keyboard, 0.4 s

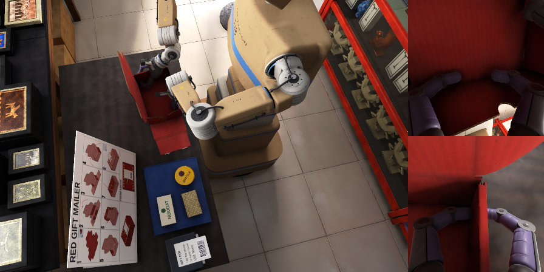R -248 1173 769, -68 71 -19, -31 -4 95, 12, tips 0 -14 127, 0 14 129. L -102 1177 691, -23 92 31, -29 -37 88, 45, tips 0 31 130, 0 -30 131. Base. Camera 1191, 4 92 39, 100 -4 0

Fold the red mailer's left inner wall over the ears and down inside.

R> f3 x2 L> z6 index 0 -1 0
